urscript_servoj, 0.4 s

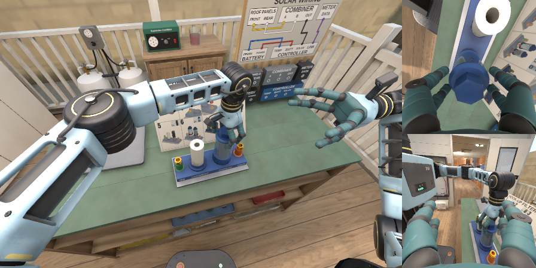R joints 16 42 18 99 -46 103 -148, 391 -264 1235, -9 99 -7, 99 9 6, 112, tips 19 -66 131, 19 66 131, -19 66 131, -19 -66 131. L joints 91 -9 -92 58 -88 88 98, 490 -103 1052, 1 -1 -100, 85 53 0, 69, tips 19 43 131, 19 -42 131, -19 -42 131, -19 42 131. Torso joints 790. Base. Camera 131 -5 1486, 65 -2 -76, -3 -100 0
servoj([0.2841, 0.7273, 0.3159, 1.7355, -0.8032, 1.8043, -2.5872]) # right
rq_move(0) # right
set_thumb([0.019, -0.066, 0.131]) # right
set_index([0.019, 0.066, 0.131]) # right
set_middle([-0.019, 0.066, 0.131]) # right
set_ring([-0.019, -0.066, 0.131]) # right
servoj([1.5857, -0.1508, -1.6090, 1.0050, -1.5439, 1.5315, 1.7091]) # left
rq_move(98) # left
set_thumb([0.019, 0.043, 0.131]) # left
set_index([0.019, -0.042, 0.131]) # left
set_middle([-0.019, -0.042, 0.131]) # left
set_ring([-0.019, 0.042, 0.131]) # left
set_torso([0.790])
set_base([0.000, 0.000, 0.0000])

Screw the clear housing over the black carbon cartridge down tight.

servoj([1.5801, -0.1472, -1.5985, 1.0119, -1.5576, 1.5357, 2.7696]) # left
rq_move(97) # left
set_thumb([0.019, 0.042, 0.131]) # left
set_index([0.019, -0.043, 0.131]) # left
set_middle([-0.019, -0.043, 0.131]) # left
set_ring([-0.019, 0.043, 0.131]) # left
set_base([0.000, 0.000, -0.0001])
